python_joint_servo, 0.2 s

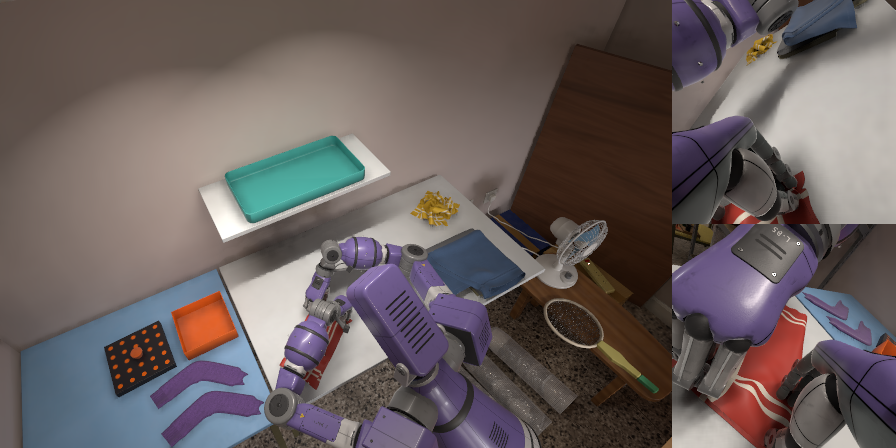R joints 106 47 -61 89 103 -79 -52, 552 -150 16, 2 0 -100, 1 100 0, 34, tips 16 22 124, 21 71 125, 4 71 125, -13 72 122. L joints 113 13 -76 101 80 -65 -5, 447 -149 17, 1 -1 -100, -2 100 -1, 3, tips 15 -35 125, 21 -54 126, 4 -54 125, -13 -56 121. Torso joints 239. Base. Camera 45 470 1329, 38 -56 -74, -85 -53 -3
right.servo_j([1.852, 0.815, -1.059, 1.557, 1.806, -1.375, -0.909])
right.gripper.move(0.034)
right.move_thumb(0.016, 0.022, 0.124)
right.move_index(0.021, 0.071, 0.125)
right.move_middle(0.004, 0.071, 0.125)
right.move_ring(-0.013, 0.072, 0.122)
left.servo_j([1.975, 0.229, -1.334, 1.755, 1.393, -1.134, -0.082])
left.gripper.move(0.003)
left.move_thumb(0.015, -0.035, 0.125)
left.move_index(0.021, -0.054, 0.126)
left.move_middle(0.004, -0.054, 0.125)
left.move_ring(-0.013, -0.056, 0.121)
torso.move(0.239)
base.move(0.000, 0.000, 0.000)

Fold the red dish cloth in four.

right.servo_j([1.847, 0.811, -1.060, 1.554, 1.807, -1.370, -0.913])
right.gripper.move(0.032)
right.move_thumb(0.016, 0.025, 0.124)
left.servo_j([1.970, 0.236, -1.338, 1.757, 1.393, -1.137, -0.087])
left.gripper.move(0.000)
left.move_thumb(0.015, -0.042, 0.125)
left.move_index(0.021, -0.054, 0.125)
left.move_middle(0.004, -0.049, 0.125)
left.move_ring(-0.013, -0.051, 0.121)
